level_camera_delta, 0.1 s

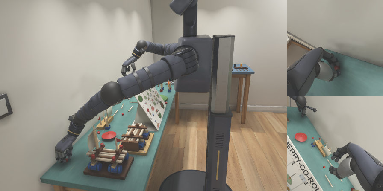R -117 307 1279, 0 100 0, -98 0 -20, 20, tips 16 30 124, 24 64 126, 7 64 125, -10 40 66, -22 39 59. L -439 604 823, 0 100 0, 79 0 61, 10, tips 15 -33 125, 24 -58 126, 6 -59 125, -10 -40 66, -21 -39 60. Base. Camera 620, -2 33 94, 100 7 0

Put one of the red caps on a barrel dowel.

R500500500500500500501t500500500m500500500r500500500l500500500 L500499500500500500490t501490497i499503498m500503498r500500497l501500497 B500500500
